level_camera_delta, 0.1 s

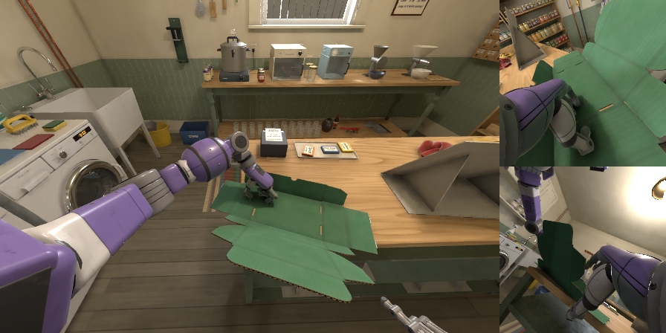R 261 422 27, -38 58 72, -27 -81 51, 61, tips 15 -5 124, 15 98 125, 6 44 75, -10 40 66. L 32 498 364, -9 97 -22, -95 -2 30, 30, tips 16 -16 107, 16 -78 108, 6 -44 74, -10 -40 66. Base. Head 20 42. Camera 1378, 0 67 74, 100 0 0

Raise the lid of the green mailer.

R507500515498500499499t500500500i500499500m500500500r500500500 L499504498500500500505t500504500i499497501m500500500r500500500 B500500500 E500500
